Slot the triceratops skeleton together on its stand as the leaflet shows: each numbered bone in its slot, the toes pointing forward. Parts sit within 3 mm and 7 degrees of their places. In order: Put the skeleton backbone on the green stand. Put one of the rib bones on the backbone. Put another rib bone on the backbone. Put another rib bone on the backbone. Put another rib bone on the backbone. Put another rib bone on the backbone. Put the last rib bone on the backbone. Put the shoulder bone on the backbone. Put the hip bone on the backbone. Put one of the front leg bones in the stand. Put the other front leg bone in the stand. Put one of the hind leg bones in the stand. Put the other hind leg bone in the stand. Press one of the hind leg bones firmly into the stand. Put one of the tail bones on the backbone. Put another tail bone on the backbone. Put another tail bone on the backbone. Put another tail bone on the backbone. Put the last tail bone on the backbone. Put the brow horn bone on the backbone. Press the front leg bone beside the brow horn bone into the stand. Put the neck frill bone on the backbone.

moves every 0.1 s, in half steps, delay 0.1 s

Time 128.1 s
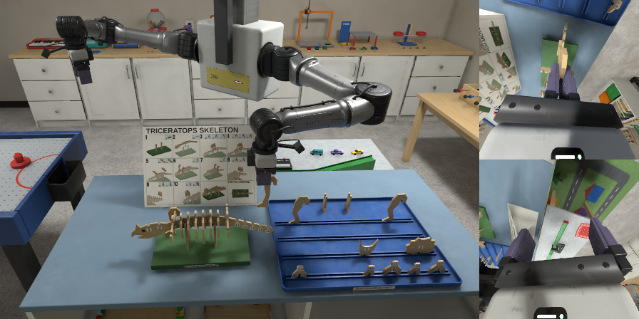C532 R357602548500600500447500585094e355575628 L517641440500600500506500400006e596592470

L402476471
L399476471
L399476471
L399476471e402490471
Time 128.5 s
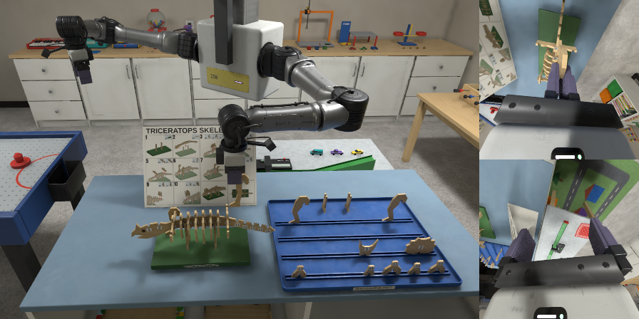C532 R357602548500600500447500585094e355575628 L496635434500600501506501400006e576592461

L402476471e401488477
L405480472e402486483
L409486474
L411496475
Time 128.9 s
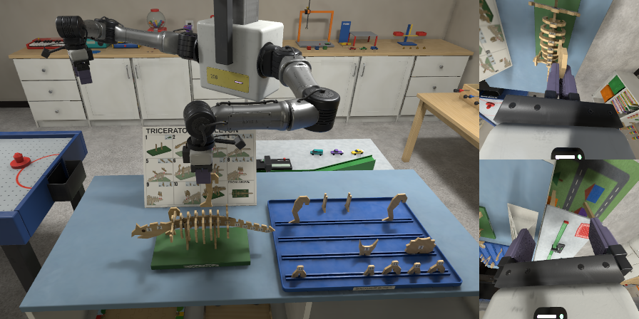C532 R357602548500600500447500585094e355575628 L476631429500600501506501400006e555590456

L414508476
L419522475498498501500
L424536477
L433554480
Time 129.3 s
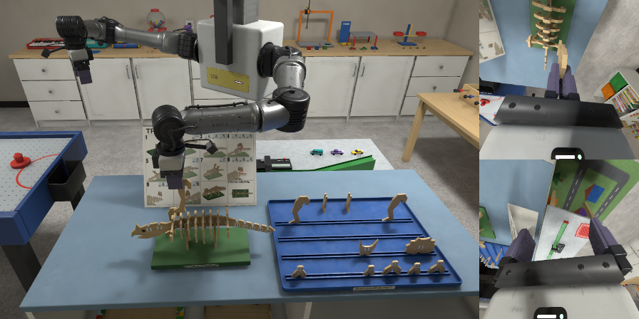C532 R357602548500600500447500585094e355575628 L458633424500600501507501400006e536590456

L444568483
L461580487
L475586490
L486588492e473538514
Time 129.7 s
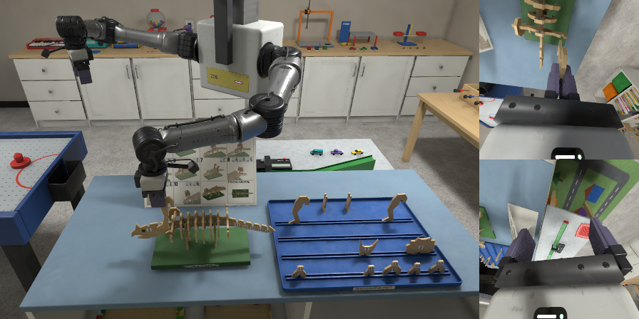C532 R357602548500600500447500585094e355575628 L448647421500600501507501400006e521596459

L492584495e480536513
L499572498e486530508
L503560498e494528509
L502542499
